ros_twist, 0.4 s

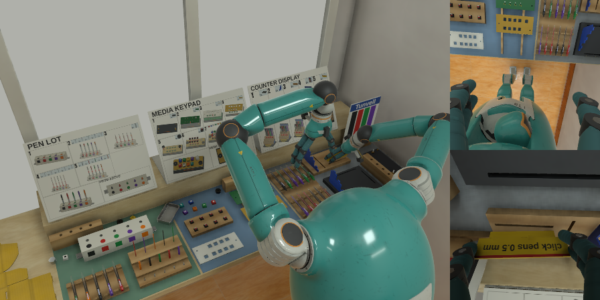R 553 -446 60, 52 -5 -85, -3 100 -8, 118, tips 0 -75 145, 12 53 148, -12 66 146. L 298 -57 392, 0 0 -100, 0 -100 0, 126, tips 0 75 145, 12 -74 147, -12 -74 147. Base. Camera -497 681 1259, 69 -36 -63, -46 -89 0

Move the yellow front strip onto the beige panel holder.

right_twist: {linear: {x: 0.008, y: -0.003, z: -0.020}, angular: {x: 0.02, y: 0.11, z: 0.01}}
right_gripper: {position: 0.103}
right_thumb: {thumb_x: 0.000, thumb_y: 0.000, thumb_z: 0.000}
right_index: {index_x: 0.000, index_y: 0.000, index_z: 0.000}
right_middle: {middle_x: 0.000, middle_y: 0.000, middle_z: 0.000}
left_twist: {linear: {x: 0.000, y: 0.000, z: 0.000}, angular: {x: 0.00, y: 0.00, z: 0.00}}
left_gripper: {position: 0.126}
left_thumb: {thumb_x: 0.000, thumb_y: 0.000, thumb_z: 0.000}
left_index: {index_x: 0.000, index_y: 0.000, index_z: 0.000}
left_middle: {middle_x: 0.000, middle_y: 0.000, middle_z: 0.000}
cmd_vel: {linear: {x: 0.000, y: 0.000}, angular: {z: 0.000}}
